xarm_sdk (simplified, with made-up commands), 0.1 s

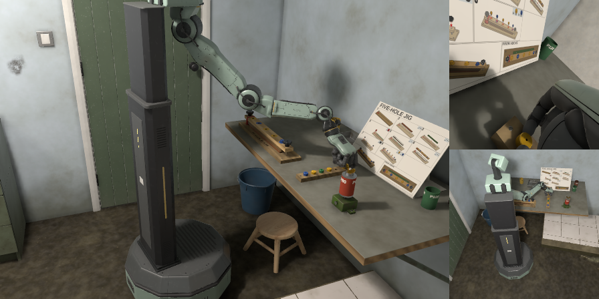R 575 -549 18, 0 -2 -100, 13 -99 2, 6, tips 23 37 128, 24 72 130, 8 52 78, -13 49 70. Base. Camera -721 -1588 854, 48 76 -43, 85 -53 2
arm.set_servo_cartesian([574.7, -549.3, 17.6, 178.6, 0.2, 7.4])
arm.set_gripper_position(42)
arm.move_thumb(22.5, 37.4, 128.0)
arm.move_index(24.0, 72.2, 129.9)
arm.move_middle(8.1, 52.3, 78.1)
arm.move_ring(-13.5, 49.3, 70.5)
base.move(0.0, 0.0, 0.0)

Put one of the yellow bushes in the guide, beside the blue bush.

arm.set_servo_cartesian([574.8, -549.3, 17.7, 178.6, 0.2, 7.4])
arm.set_gripper_position(0)
arm.move_thumb(23.3, 43.7, 125.7)
arm.move_index(25.0, 65.6, 126.9)
arm.move_middle(8.1, 54.1, 75.7)
arm.move_ring(-13.5, 52.0, 67.8)
